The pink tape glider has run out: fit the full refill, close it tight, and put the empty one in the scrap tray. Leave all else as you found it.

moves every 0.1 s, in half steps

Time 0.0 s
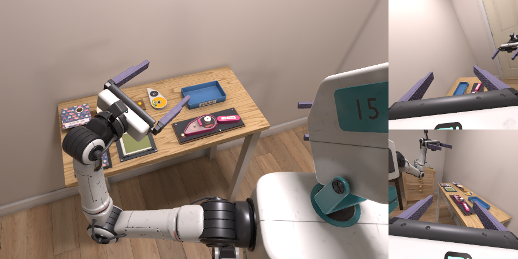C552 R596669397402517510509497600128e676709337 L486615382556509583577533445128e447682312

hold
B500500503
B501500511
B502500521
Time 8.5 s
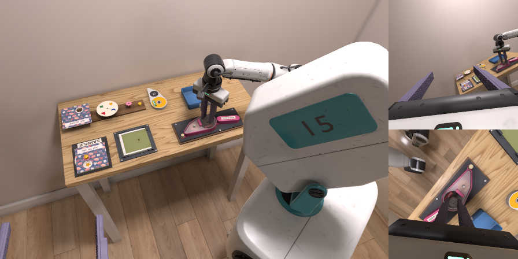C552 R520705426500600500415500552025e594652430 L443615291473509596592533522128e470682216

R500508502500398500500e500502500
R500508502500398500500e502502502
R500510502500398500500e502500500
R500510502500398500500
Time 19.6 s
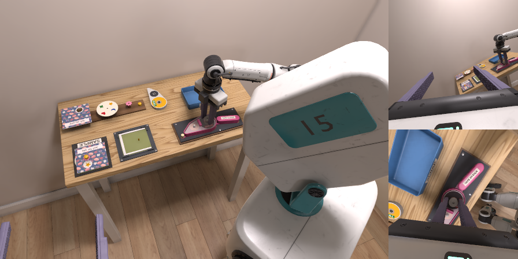C552 R520706426500600500565500424032e594652430 L443615291473509596592533522128e470682216

hold
hold
hold
hold
R500500500500454500500
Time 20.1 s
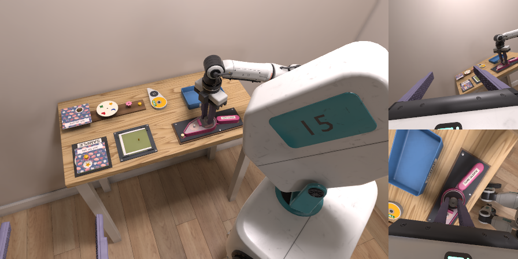C552 R520706426500600500565500424026e594652430 L443615291473509596592533522128e470682216

R500500500500406500500
R500500500500390500500
R500500500500390500500
R500500500500390500500
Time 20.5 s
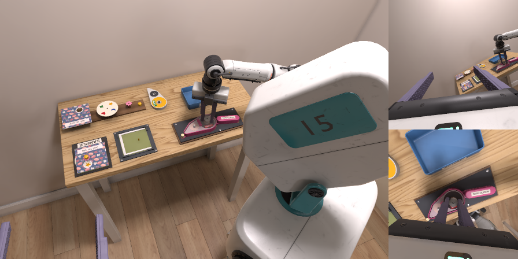C552 R520706426500600500599500489026e594652430 L443615291473509596592533522128e470682216

R500500500500390500500e502494502
R500500500500390500500
R500500500500390500500
R500500500500390500500
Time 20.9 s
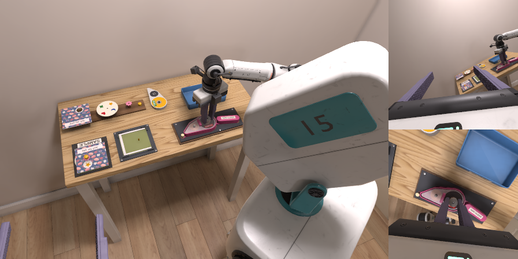C552 R520706426500600500575500566026e594652430 L443615291473509596592533522128e470682216

R500500500500388500500
R500500500500388500500
R500500500500390500500
R500500500500390500500
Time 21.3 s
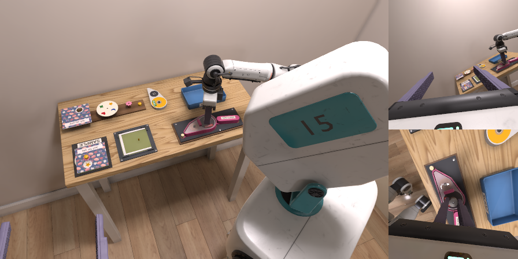C552 R520706426500600500511500599026e594652430 L443615291473509596592533522128e470682216

R500500500500390500500
R500500500500390500500
R500500500500390500500e500494502
R500500500500388500500
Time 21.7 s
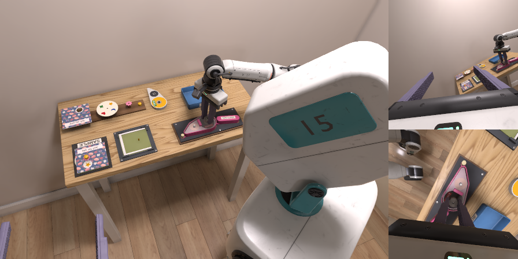C552 R520706426500600500426500567026e594652430 L443615291473509596592533522128e470682216

R500500500500388500500
R500502500500390500500
R500502500500390500500
R500502500500390500500
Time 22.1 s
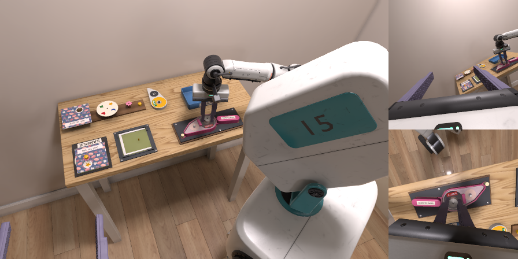C552 R520706427500600500401500490026e594652430 L443615291473509596592533522128e470682216

R500502500500390500500
R500502500500390500500
R500502500500390500500
R500502500500388500500
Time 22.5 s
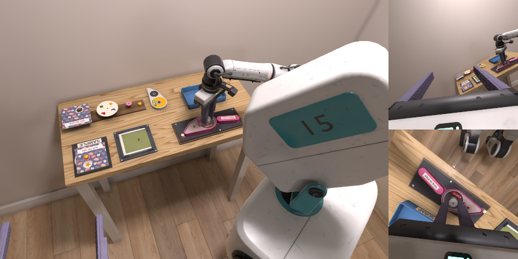C552 R520706426500600500441500419026e594652430 L443615291473509596592533522128e470682216

R500502500500396500510e502496502
R500502500500436500506
R500502500500478500500
hold
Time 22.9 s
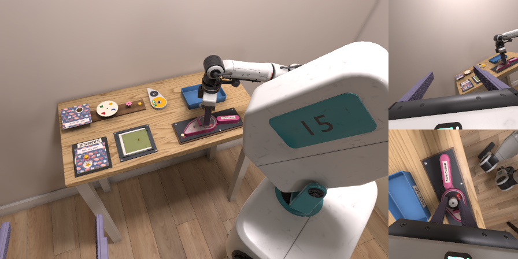C552 R520706426500600500487500401036e594652431 L443615291473509596592533522128e470682216

R500498500500508500500
R500498500500548500500
R500500500500588500500
R500500500500606500500
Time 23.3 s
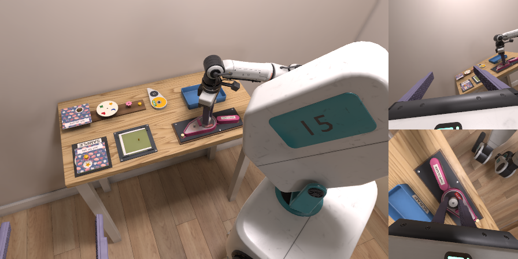C552 R520706426500600500454500411032e594652430 L443615291473509596592533522128e470682216

R500500500500610500500
R500500500500610500500
R500500500500610500500
R500500500500612500500e502496502
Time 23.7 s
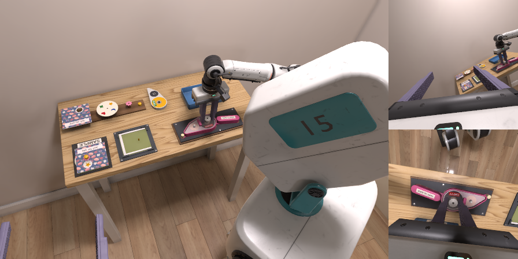C552 R520706426500600500403500474032e594652430 L443615291473509596592533522128e470682216

R500500500500612500500
R500500500500610500500
R500500500500610502500
R500500500500610502500
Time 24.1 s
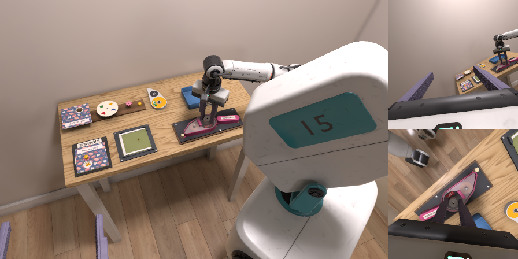C552 R520706426500600501417500555032e594652430 L443615291473509596592533522128e470682216

R500500500500610500500
R500500500500610500500
R500500500500610500500e502496502
R500500500500610500500
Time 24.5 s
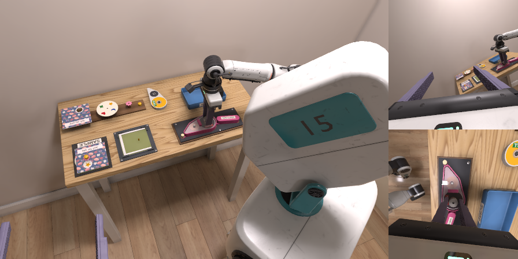C552 R520706426500600500485500599032e594652430 L443615291473509596592533522128e470682216

R500500500500610500500
R500500500500610500500
R500500500500610502500
R500500500500610502500
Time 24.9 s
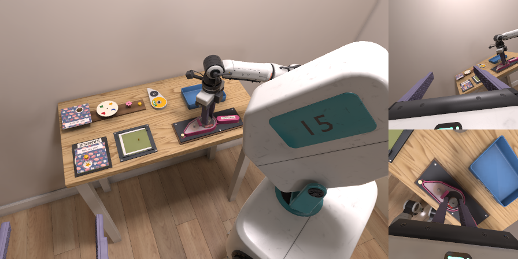C552 R520706426500600500563500578032e594652430 L443615291473509596592533522128e470682216

R500500500500610500500
R500500500500612500500e500494502
R500500500500612500500
R500500500500610500500
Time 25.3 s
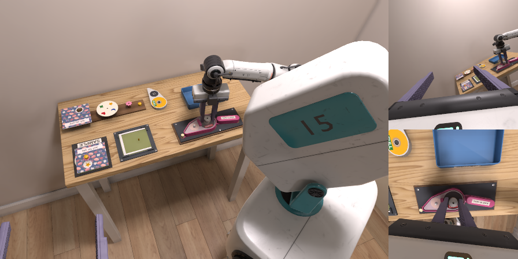C552 R520706426500600501600500504032e594652431 L443615291473509596592533522128e470682216

R500500500500610500500
R500500500500610500500
R500500500500602500500
R500500500500564500500
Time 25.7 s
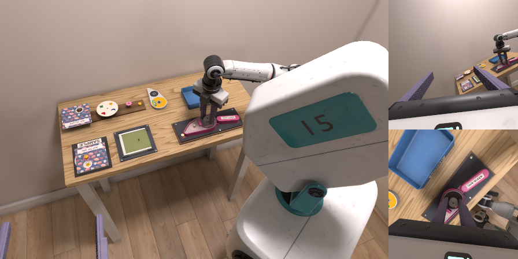C552 R520706426500600501572500430032e594652430 L443615291473509596592533522128e470682216

hold
hold
R500500500500500500468
hold
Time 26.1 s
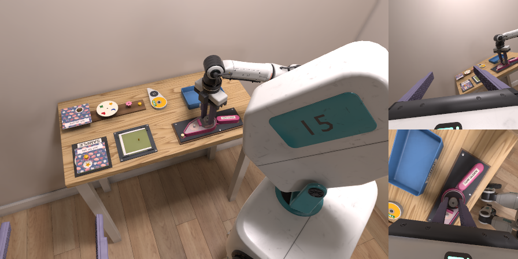C552 R520706426500600501565500424032e594652430 L443615291473509596592533522128e470682216

hold
hold
hold
hold
R500500500500454500500
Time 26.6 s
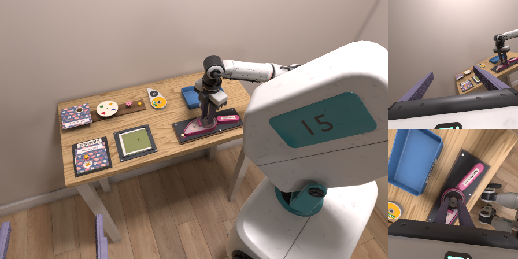C552 R520706426500600501568500427026e594652430 L443615291473509596592533522128e470682216

R500500500500406500500
R500500500500390500500
R500500500500390500500
R500500500500390500500e500494502
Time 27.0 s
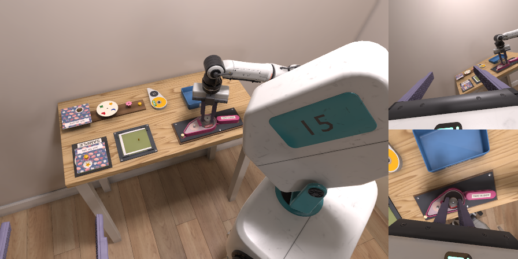C552 R520706426500600500600500500026e594652431 L443615291473509596592533522128e470682216

R500502500500390500500
R500502500500390500500
R500502500500390498500
R500502500500390500500
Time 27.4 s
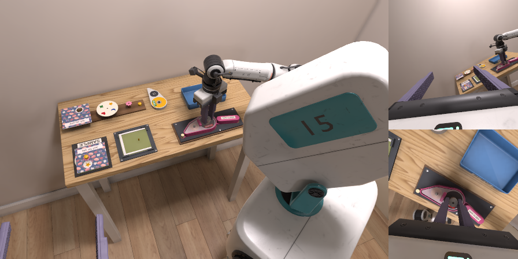C552 R520706426500600500567500574026e594652430 L443615291473509596592533522128e470682216

R500502500500390500500
R500502500500388500500
R500502500500388500500
R500502500502390500500
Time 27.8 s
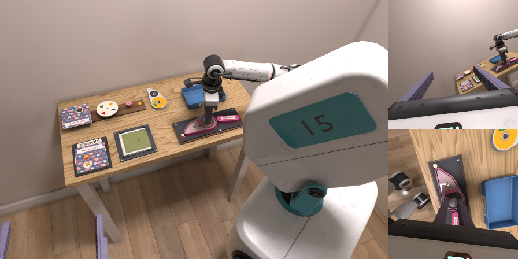C552 R520706426500600500500500600026e594652430 L443615291473509596592533522128e470682216

R500502500500390500500
R500502500500390500500e500494502
R500502500500390500500
R500502500500390500500
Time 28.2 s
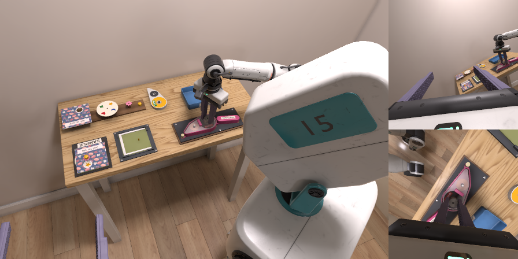C552 R520705426500600500419500559026e594652431 L443615291473509596592533522128e470682216

R500502500500388500500
R500502500500388500500
R500502500500390500500
R500502500500390500500
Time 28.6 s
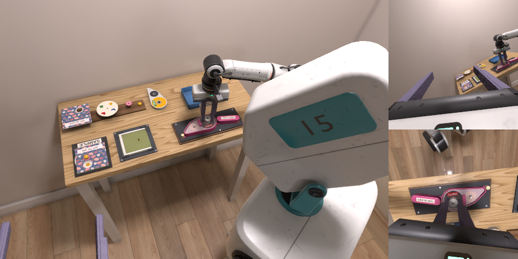C552 R520705426500600500402500480026e594652430 L443615291473509596592533522128e470682216

R500502500500390500500
R500502500500390500500
R500502500500390500500
R500502500500390500500e502496502
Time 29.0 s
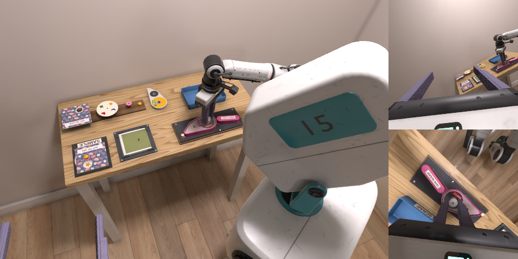C552 R520705426500600500441500419026e594652430 L443615291473509596592533522128e470682216

R500502500500396500500
R500498500500436500500
R500494500500478500500
R500492500
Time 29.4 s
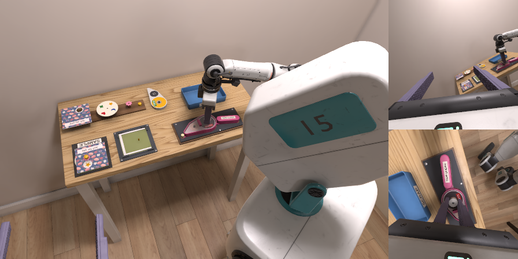C552 R520705426500600500487500401026e594652430 L443615291473509596592533522128e470682216

hold
hold
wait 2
R500488500
R500478500
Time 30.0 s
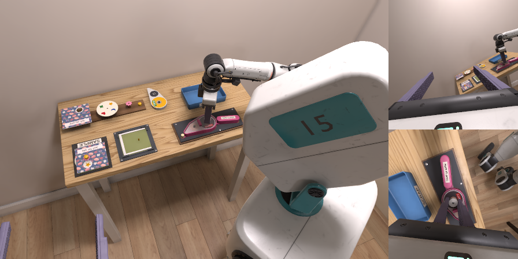C552 R520704426500600500486500401026e594651430 L443615291473509596592533522128e470682216

R500474500
R500478500498508500500
R500486500498546500500
R500496500500588500500
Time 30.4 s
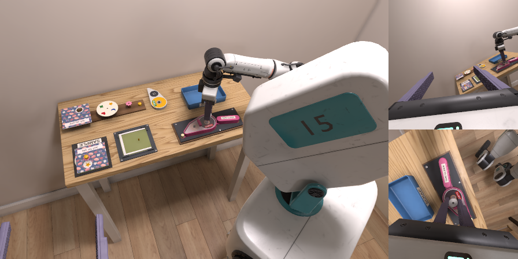C552 R520699426500600500472499404026e593649430 L443615291473509596592533522128e470682216

R500500500500606500500
R500500500500608500500
R500500500500610500500e502492500
R500500498500610500500
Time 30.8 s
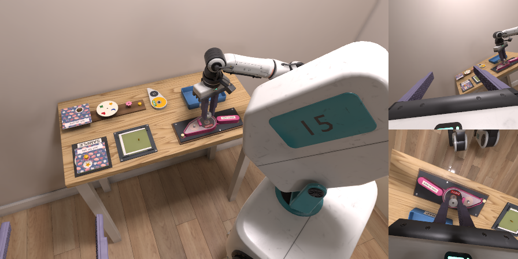C552 R520699426500600500411500455026e593649430 L443615291473509596592533522128e470682216

R500500500498610500500
R500500500498610500500
R500500500500610500500
R500500500500610500500
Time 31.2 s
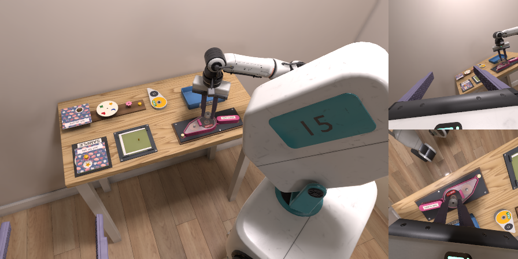C552 R520699426500600500403500526026e594648430 L443615291473509596592533522128e470682216

R500500500500610500500
R500500500500610500500
R500500500500610500500
R500500500500610500500
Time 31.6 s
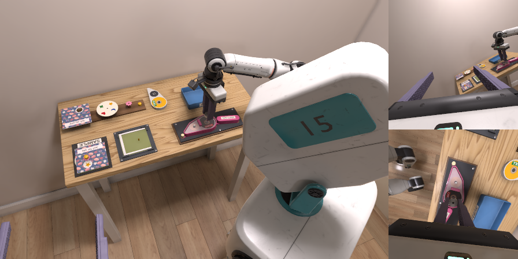C552 R520699426500600500464500593026e594648430 L443615291473509596592533522128e470682216

R500500500500612500500e502490500
R500500502500606500500
R512502510500574500500
R523504519498542500500
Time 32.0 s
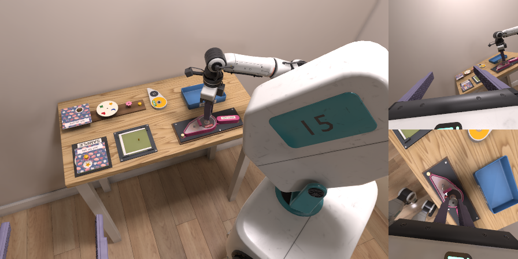C552 R521699427500600500531500595026e595647430 L443615291473509596592533522128e470682216

R532504525498532500500
R539504528500534500500
R541504532502536500500
R541504532500536498500
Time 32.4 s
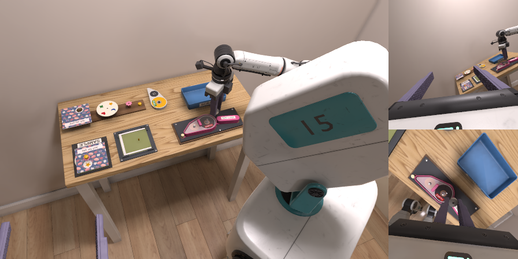C552 R529700433499600500558500581026e603648431 L443615291473509596592533522128e470682216

R541504532500536498500
R539504532500536500500
R539506530500534500500
R535510527500530500500
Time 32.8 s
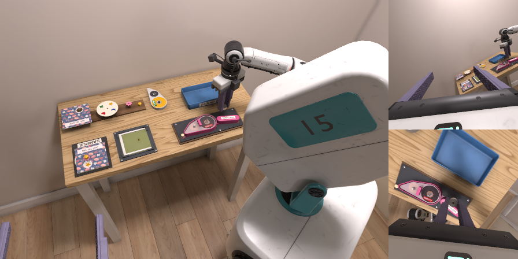C552 R538701440500600500578501562026e611649431 L443615291473509596592533522128e470682216

R523522519500522500500
R514536510500512498500
R507544505502506498500
R502542502
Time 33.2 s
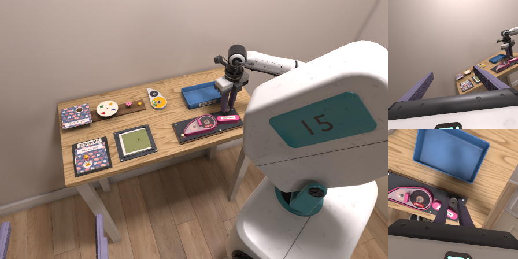C552 R542708443500600500585500553026e615652430 L443615291473509596592533522128e470682216

R500526500
R500512500
R500504500
hold
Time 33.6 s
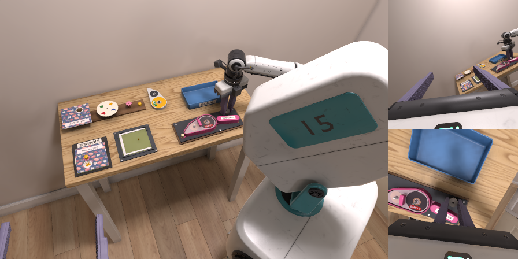C552 R542711443500600500585500553026e615653430 L443615291473509596592533522128e470682216

hold
R500504500498500500514
hold
hold
hold
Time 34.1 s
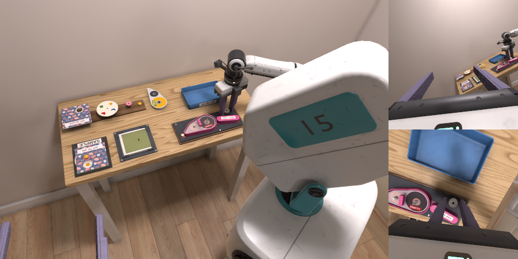C552 R542712443500600500585500553040e615653430 L443615291473509596592533522128e470682216

hold
hold
R500472500
R498444498502500502486
R484438490507502503500
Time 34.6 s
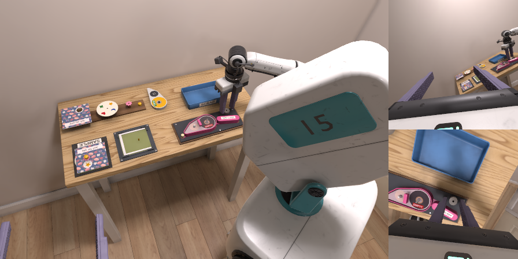C552 R542706443499600500585500552040e615651430 L443615291473509596592533522128e470682216

R473452480511504504500
R455472469520508509500
R441490461527510514500e474490502
R434500456528512514500e460488502
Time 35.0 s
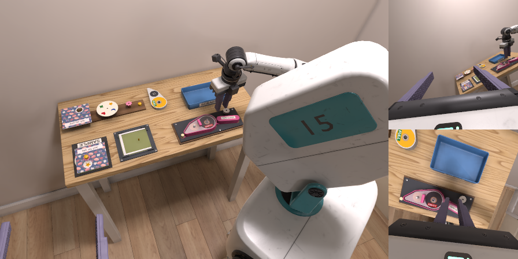C552 R533699437493599515588499548026e610648431 L443615291473509596592533522128e470682216

R432500456528512514500e446496502
R434498456528512514500e435496500
R439500457527512514500
R448506464522510513500
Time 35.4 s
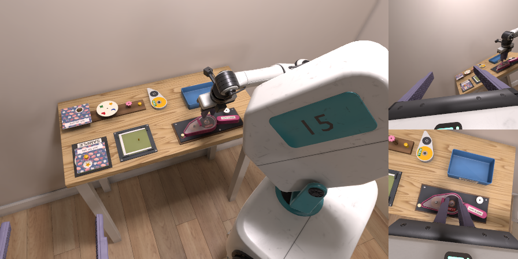C552 R520699428486593534592499540026e597647431 L443615291473509596592533522128e470682216

R459514472518508509500
R475524484511504506500
R491532493
R500522498
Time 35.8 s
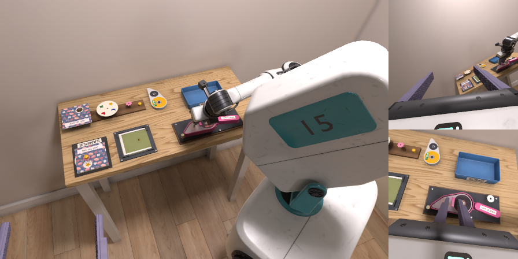C552 R512703423483587545593500536026e589649430 L443615291473509596592533522128e470682216

hold
R500500502
R500500502500500500474
hold
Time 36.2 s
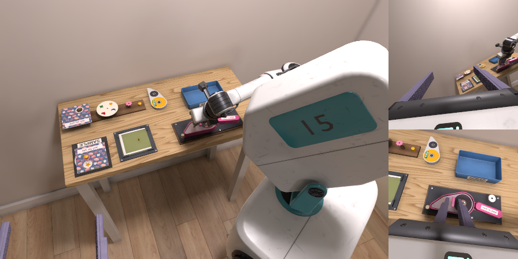C552 R512705423482587545593500536026e589650430 L443615291473509596592533522128e470682216

hold
R500500500
hold
hold
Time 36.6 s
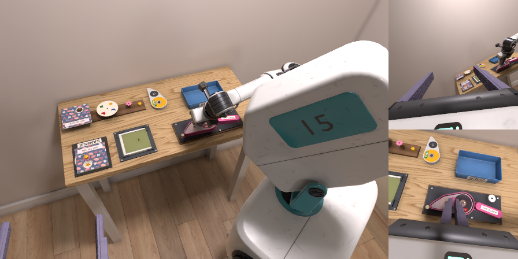C552 R512705423482587545593500536009e589650430 L443615291473509596592533522128e470682216

hold
hold
R500476500
R500450502
R507438509500494500500
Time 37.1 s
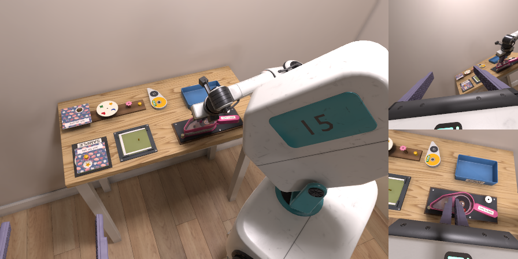C552 R512698423482587545593500537009e589648430 L443615291473509596592533522128e470682216

R518442522500486500500
R531460540500476500500
R539480553500466500500
R544490558500462500500
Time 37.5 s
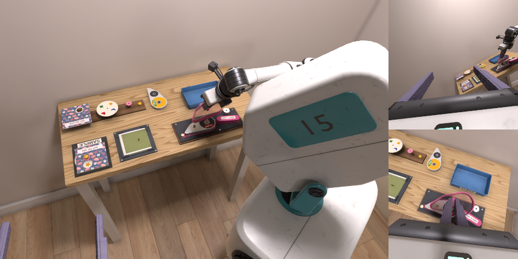C552 R520690433473588540583500555009e604645431 L443615291473509596592533522128e470682216

R546492560500462500500
R546492560500462500500
R546494560500462500500
R546498560502462500500
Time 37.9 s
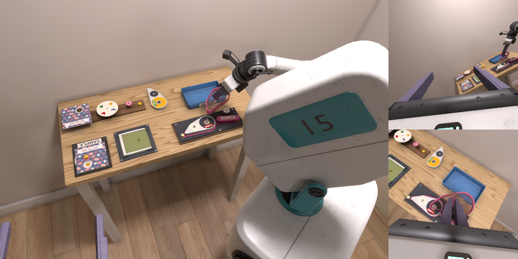C552 R530689446463588531564501577009e625648428 L443615291473509596592533522128e470682216

R547502557502462500500
R547504557500462500500
R547506557500462500500
R547508557502462500500
